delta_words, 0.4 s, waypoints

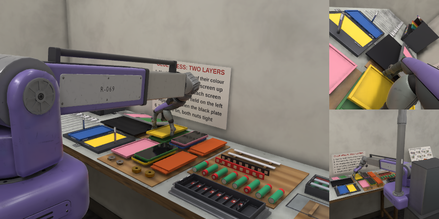R 0 399 1142, 1 100 0, -75 1 66, 79, tips 15 -3 122, 24 90 123, 7 91 123, -8 29 72, -16 30 62. Base. Camera 1237, 1 27 96, 100 -2 0

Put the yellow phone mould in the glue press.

R left 1 up 9 close 14t501525500i499487502m500487499r500498494l501499497 B500500500
